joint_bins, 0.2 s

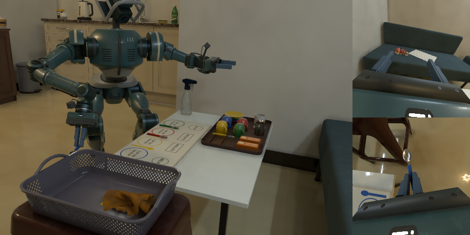R joints 73 33 -87 77 -134 69 75, 634 -224 77, 49 -19 -85, -37 -93 -1, 9. L joints 8 71 -9 130 -15 -92 -106, 450 501 348, 63 77 0, 77 -63 -6, 88. Torso joints 15. Base. Camera 1752 -201 543, -90 30 -31, 30 95 4

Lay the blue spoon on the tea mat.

128 126 127 128 134 111 98 14 128 128 128 128 128 128 128 203 128 128 128 128
